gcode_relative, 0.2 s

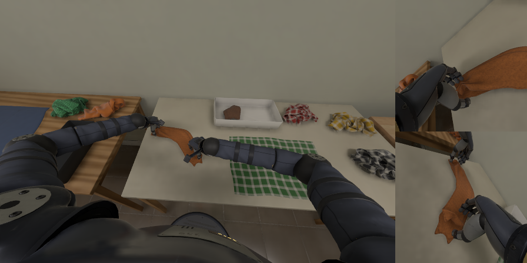R 460 100 841, 0 0 -100, 72 69 0, 50, tips 15 14 125, 21 79 125, 4 79 125, -13 79 122, -28 81 110. L 566 368 837, 0 0 -100, -99 -16 0, 50, tips 15 -14 125, 21 -79 125, 4 -79 125, -13 -80 122, -27 -82 109. Base. Head 12 52. Camera 124 16 1471, 60 13 -79, 21 -98 0

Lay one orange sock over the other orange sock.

T1 G91 G1 X-0.5 Y-0.1 Z15.3 A0.0 B0.0 C-0.5 S50.3
T2 G91 G1 X-0.4 Y0.2 Z18.1 A-0.4 B-0.2 C0.0 S50.0
